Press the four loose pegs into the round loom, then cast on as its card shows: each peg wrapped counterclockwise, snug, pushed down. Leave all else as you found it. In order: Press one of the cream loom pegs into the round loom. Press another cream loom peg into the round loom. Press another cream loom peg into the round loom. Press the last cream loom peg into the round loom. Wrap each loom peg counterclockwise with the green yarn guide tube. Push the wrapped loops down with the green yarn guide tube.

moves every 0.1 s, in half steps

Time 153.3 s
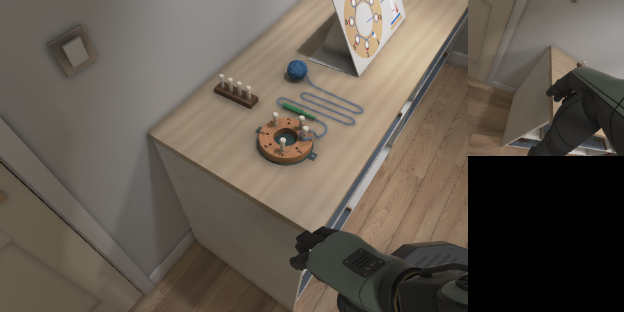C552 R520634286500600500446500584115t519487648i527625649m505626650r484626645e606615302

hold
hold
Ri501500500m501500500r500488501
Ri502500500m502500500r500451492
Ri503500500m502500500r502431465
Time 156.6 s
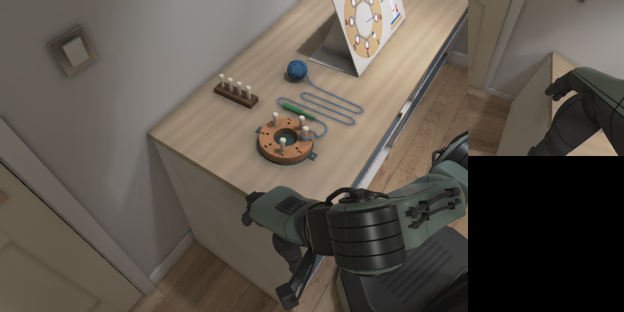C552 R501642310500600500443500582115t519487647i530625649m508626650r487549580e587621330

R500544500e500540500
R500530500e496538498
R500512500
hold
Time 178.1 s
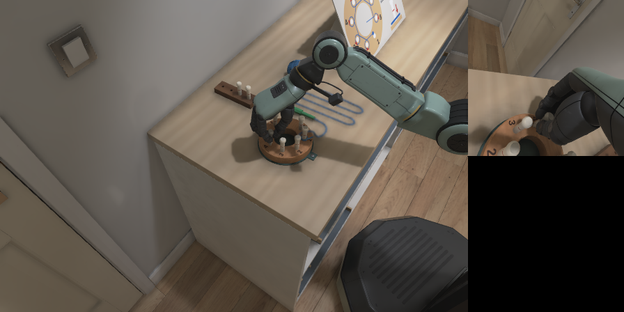C552 R507666397494600502402495481000t519546648i531564649m508566649r486552567e611643373

R502524499t499513495i499496499
R502526499t499515495i499495499m499491496
R503530501t500517494i499494498m499490495
R503530501
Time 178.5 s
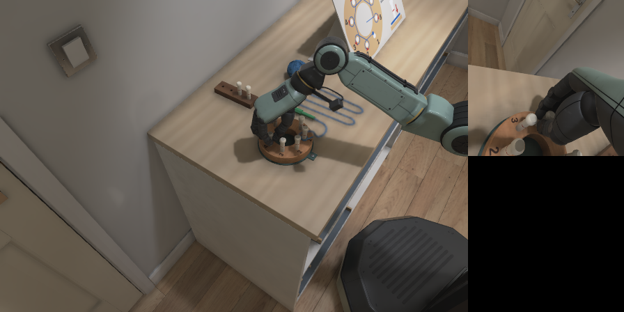C552 R507668398493600503402493481000t519548647i531563649m508565648r486552567e613643372

R502526499t503516494i498493497m500492497
hold
hold
R502516499t502512496i498496498m500495498r500500501
R502510499t501499499i500506500m500505500r500498505
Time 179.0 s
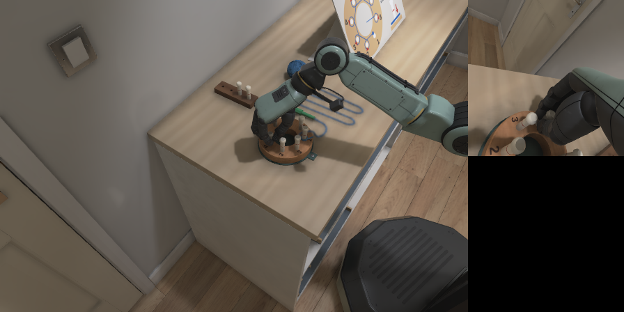C552 R508669398492600503402493481000t519548647i531564649m508565649r486552567e613643372

R501506497t500484501i500516501m500514500r500499506
R501502497t500479502i500519501m500515501r500497509
Rt500481502i500517501m500518502r500498508
R500496500t500491501i500508500m500509501
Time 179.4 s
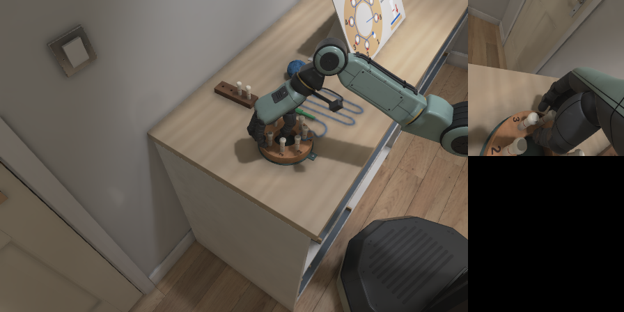C552 R508669397494600503402494481035t519529649i531583650m508582650r487548577e613643372

Ri500502500
R500496500
R500486500
R500474500
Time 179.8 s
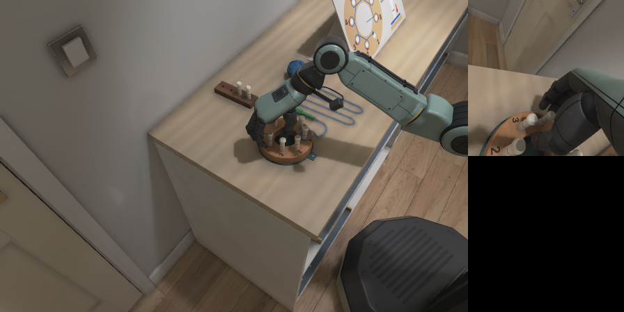C552 R508668397494600503402494481041t519526649i531586650m508586650r487548579e613643372

R500460500
R499446503
R493436519
R487434539501500497500
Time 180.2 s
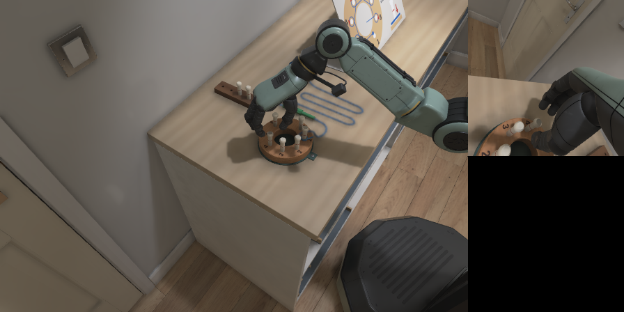C552 R507656399493600503402494481041t519526649i531586650m508586650r487548579e608641375

R478460566
R467488587498498497500
R463502599498500497500
R464504601498500497500
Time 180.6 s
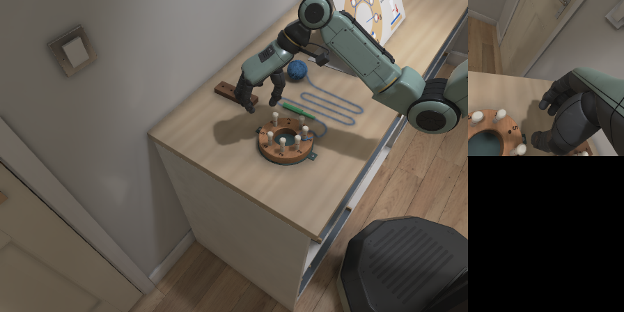C552 R501651416496600502402496481041t519526649i531586650m508586650r487548579e596635386

R466506600
R465506598499500498500
R465506598
R465508598502502499500
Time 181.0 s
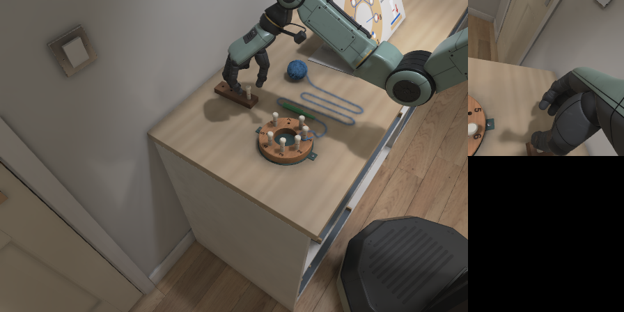C552 R493653438498600500402498480041t519526649i531586650m508586650r487548579e586625399

R468514589502502499500
R474520575500500500500
R483528548500500500500
R491530523
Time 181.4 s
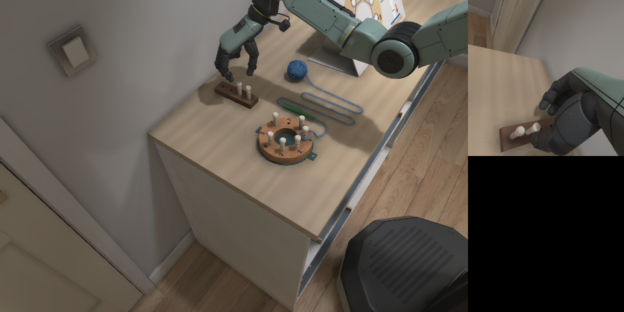C552 R487657454500600499402500480041t519526649i531586650m508586650r487548579e580615410

R496520505
R498506501
hold
hold
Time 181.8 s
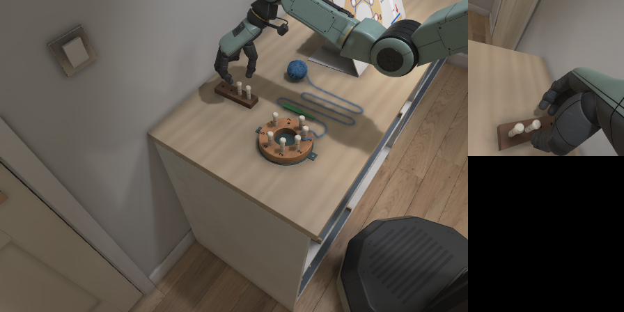C552 R487659455500600500402500481041t519526649i531586650m508586650r487548579e580615410

R499514498t500506500i500496500m500497500
R496528498t500507500i500495500m500495500
R499534498t500507500i500495500m500495500
R500534500t500506500i500495500m500495500
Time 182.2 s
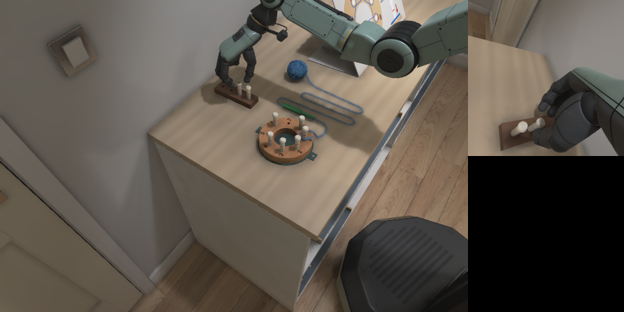C552 R486664455500600500402500481030t520532649i531581650m508582650r487548579e580615410

R500530500t500505500i500495500m500495500
R500524500t500505500i500495500m500495500
Rt500505500i500495500m500495500
R500504500t500505500i500495500m500495500
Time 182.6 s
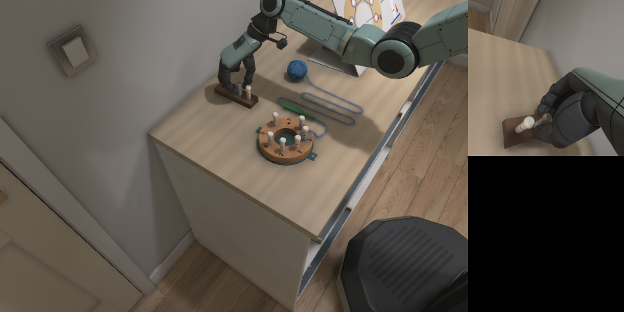C552 R486669455500600500402500481017t520539649i531575650m508575650r487548579e580616409

R500500500t500506500i500495500m500495500
Rt500506500i500494500m500495500
Rt500506500i500494500m500495500
Rt500506500i500494500m500495500
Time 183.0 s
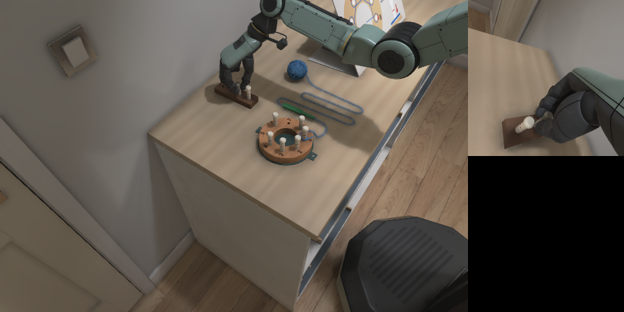C552 R486669455500600500402500481004t520545649i531568650m508569650r487548579e580616409

Rt500501499i500499499m500495499
Rt500505498i499498499m500498499
Rt501510496i499496498m500497498r500501498
Rt501513496i499494498m500496498r500500496
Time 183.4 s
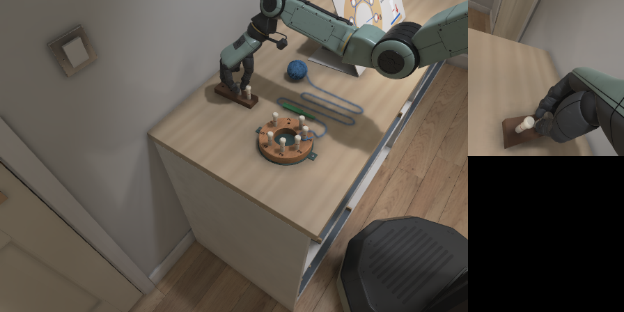C552 R486669455500600500402500481002t520546649i531567650m508567650r487548579e580616409

Rt501510497i499495498m500497498
Rt500510497r500500497
Rm500496498r500500497
Rr500500497
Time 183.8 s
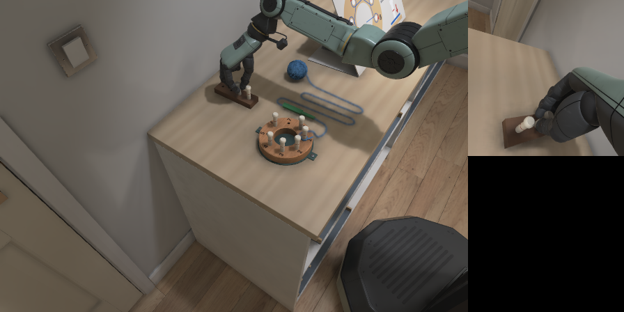C552 R487669455500600500402500481000t520548649i531566650m508568650r487549574e580616409

R500496500t501510497i499495499r500501497
R500482500r500501497
R501462497r500501497
R501442494i498495498r500501497
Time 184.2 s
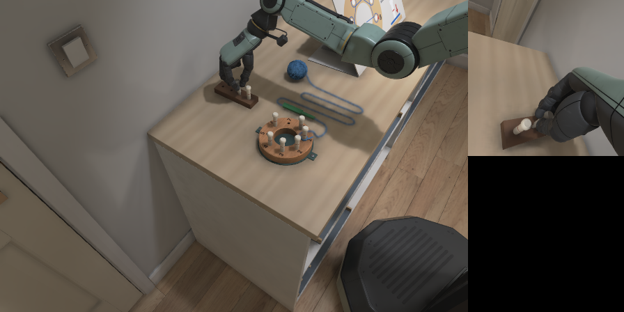C552 R487665455499600500402499481000t520548649i531566650m508568650r487550570e580616409

R504430488
R510422475500506500500t501512496i498494498m500495498r500501498
R516426462500514500500t501513496r500502499
R522452446500522500500
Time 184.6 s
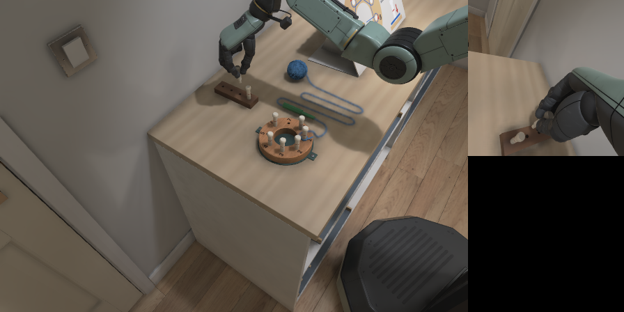C552 R489649450499600501401499486000t520548649i531566650m508568650r486551568e581619406

R527480434500530500500i499493497m499494497
R530494424500534500500
R533498418501538502500
R536500411501542502500
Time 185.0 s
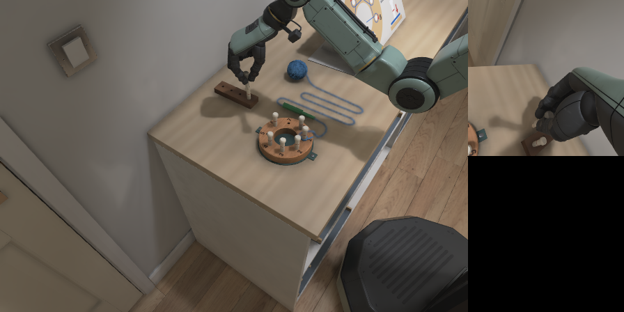C552 R495646434498600502401497511000t520548649i531565650m507568649r486552567e590630392

R539500404501546502500
R540502402501546502500
R536514407501544502500
R531528421501538502500
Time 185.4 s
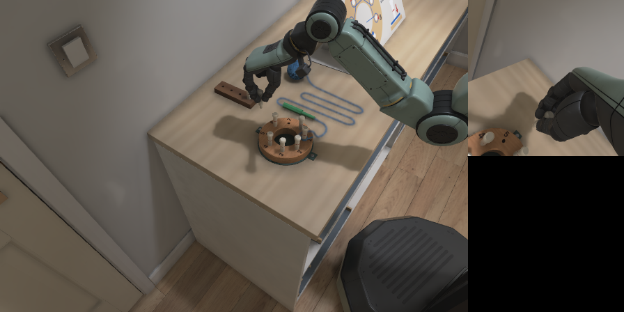C552 R504647413496600504410495544000t520549649i531565650m507568649r486552567e601639375

R518550453500522500500
R506566484
R500560500
R498544501
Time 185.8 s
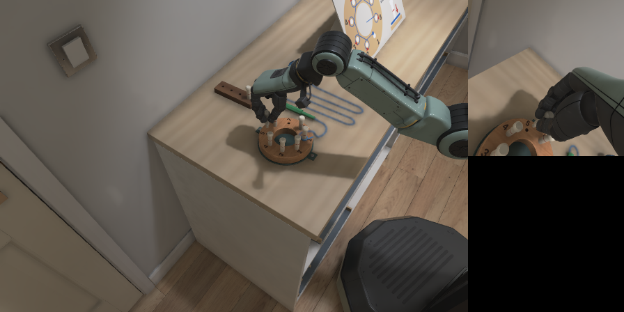C552 R506659407496600504415495553000t520549649i531565649m507568649r486552567e609642370

R500522500
hold
hold
R500500500
hold
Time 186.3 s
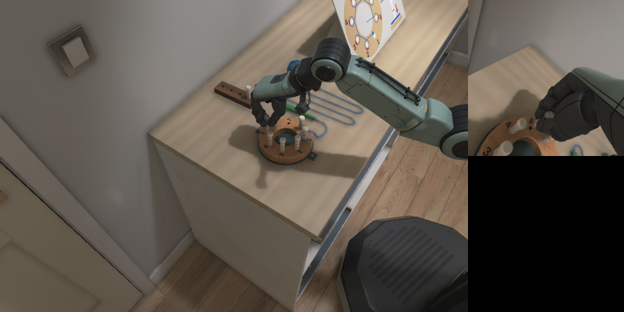C552 R506662407496600504415495552000t520549649i531565649m507568649r486552567e610643369

R501504494
R504506491
R504506495
R501506502
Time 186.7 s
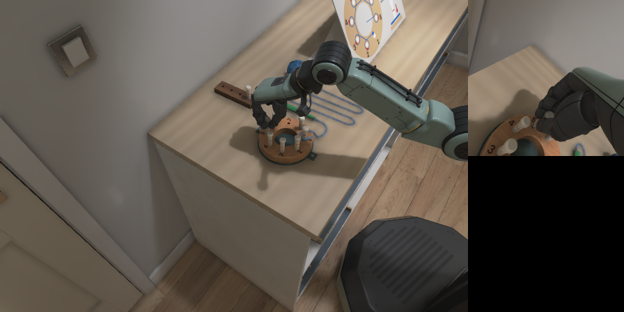C552 R506663406496600504415495552000t520549649i531565649m507568649r486552567e611643369

R498506504
R499506503
R500508500
R500510500
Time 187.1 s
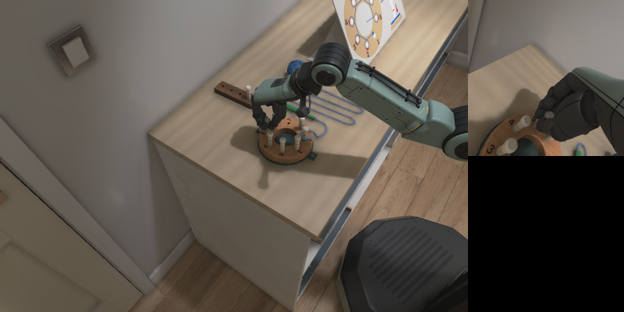C552 R506664407496600504415495552000t520549649i531565649m507568649r486552567e612643369

R500506500
hold
hold
R502512499501500502500t502517494i498493498m500492497
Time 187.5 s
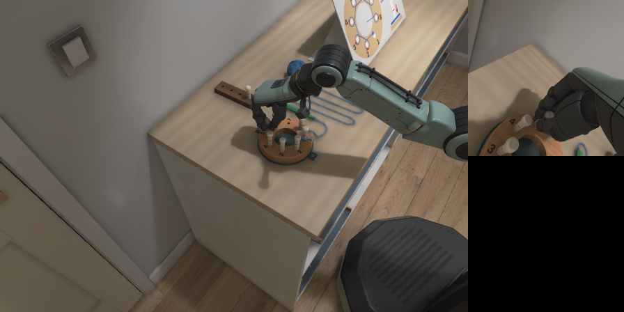C552 R506665407496600504415494552000t520549649i531565649m507568649r486552567e612643369

R502520496504500502500t502518493i498492497
R502524496t502518493
R502526499500500500500m500491496
R503532501
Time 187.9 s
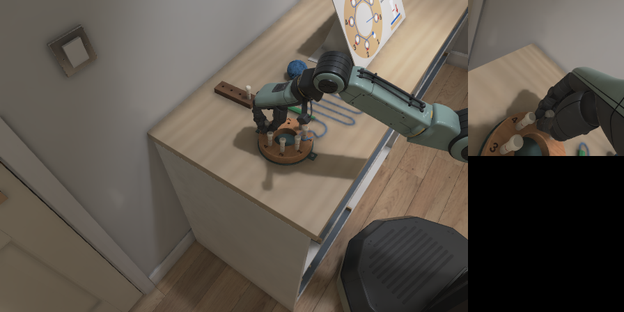C552 R507667406494600506415492552000t520551648i531564649m507567649r486552567e614644368

R502532499
R502530499
hold
hold
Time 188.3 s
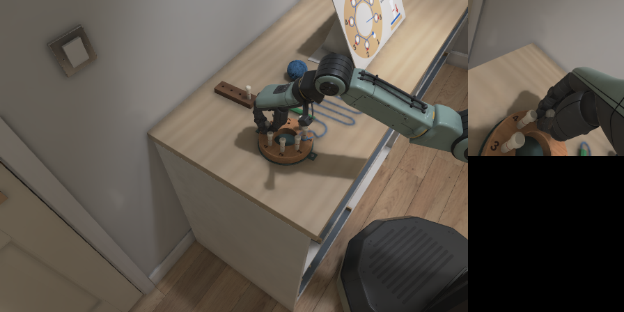C552 R507668406493600507415491552000t520551648i531563649m507567649r486552567e615644367

hold
R499520498t501512495i498496498m500494498r500499501
R499512498t500498499i500506500m500504500r500498505
R499506498t499481501i500516501m501514501r500499507
R499502498t499476502i501516501m501515501r500498509
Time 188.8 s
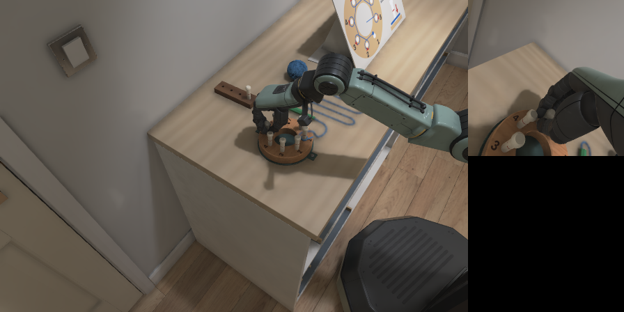C552 R507669406495600506415492552005t520546647i531569649m507571648r487550572e615644368

Rt500479501i501518501m501517502r500498508
R500496500t500491500i499510500m500508500
Ri499505500m500503500
R501496502m500499500
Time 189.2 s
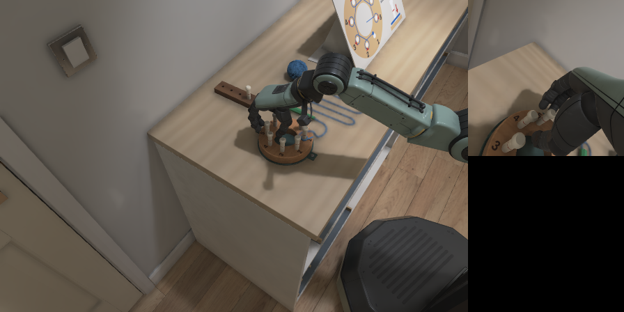C552 R507668406495600506415493552041t519527649i531586650m508587650r487548580e615644368

R500488500
R500478500i500499500
R500464500
R499450503
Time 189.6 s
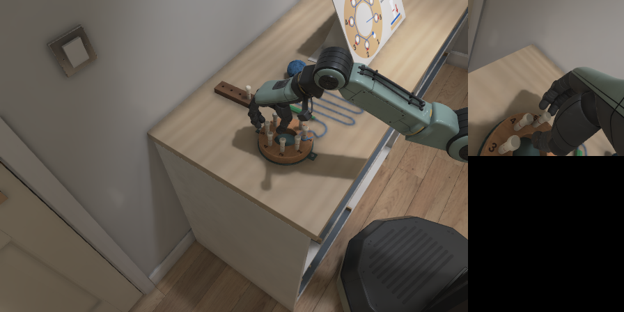C552 R507663406495600506415492552040t519527649i531585650m508586650r487548580e613643368

R497438514499502498500
R492434529499504498500
R483456556496508498500
R474484583496512498500
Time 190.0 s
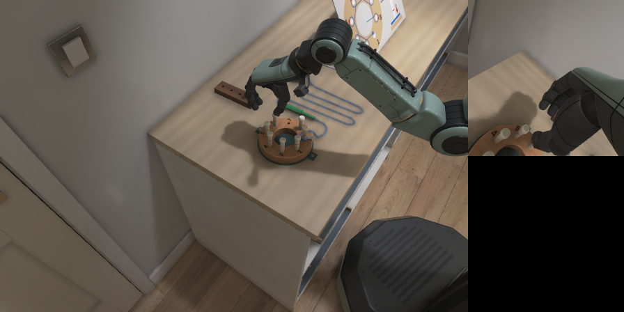C552 R505651413496600505417494555040t519527649i531585650m508586650r487548580e604641373

R473502595496514498500
R471508596496514498500
R471508596498516497500
R473510593499516498500
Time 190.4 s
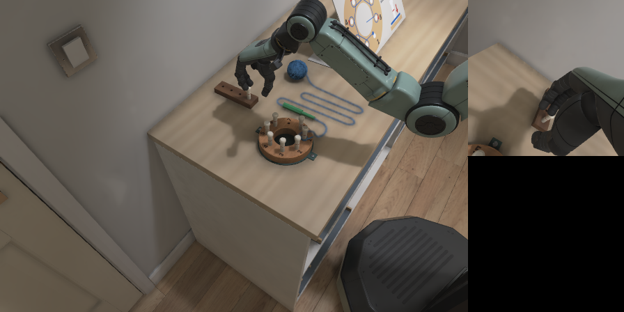C552 R498652434499600501423498564040t519527649i531585650m508586650r487548580e593635383

R475518584497512499500
R480524569497510499500
R487528546500508500500
R494530520
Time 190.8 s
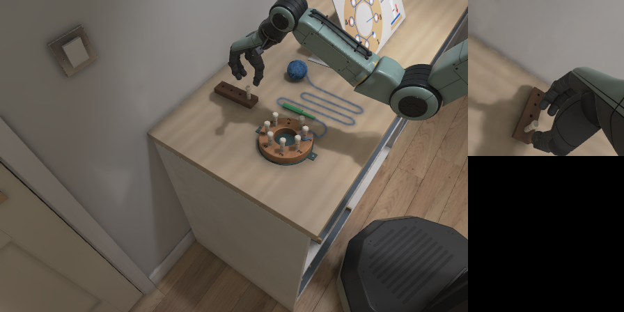C552 R494657449500600499428501570040t519527649i531585650m508586650r487548580e588630390

R499520506
hold
hold
R499514498t500501500i500499500m500498500
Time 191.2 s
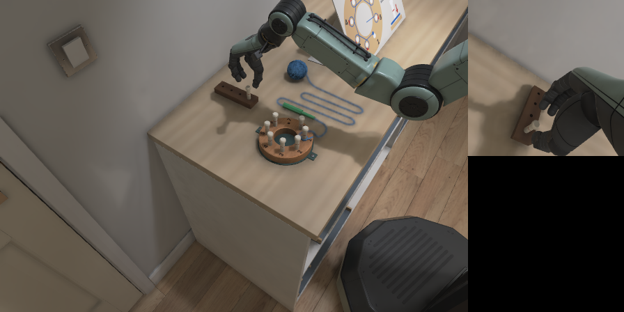C552 R494659449500600500429500570040t519527649i531585650m508586650r487548580e588630390

R498528497t500505500i500496500m500495500
R498536497m500495500
R499534498t500504500i500496500m500495500
R500530500t500504500i500496500m500495500
